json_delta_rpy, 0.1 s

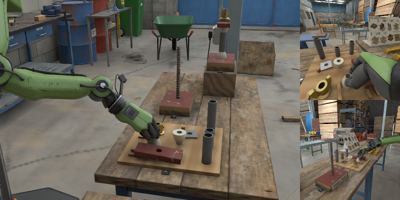R 476 -408 42, 48 24 -85, 45 -89 0, 8, tips 15 30 125, 15 63 126, 6 44 73, -10 40 66. Base. Camera 194 -1274 530, 28 88 -38, 95 -31 -1

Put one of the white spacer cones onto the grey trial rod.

{"arm": {"position": {"x": -0.1, "y": -0.1, "z": 8.9}, "rotation": {"roll": 0.0, "pitch": 0.0, "yaw": -0.5}, "grip": 0.00, "thumb": {"thumb_x": 0.1, "thumb_y": 1.3, "thumb_z": -0.4}, "index": {"index_x": 0.1, "index_y": -1.6, "index_z": -0.3}, "middle": {"middle_x": 0.0, "middle_y": 0.1, "middle_z": -1.0}}}
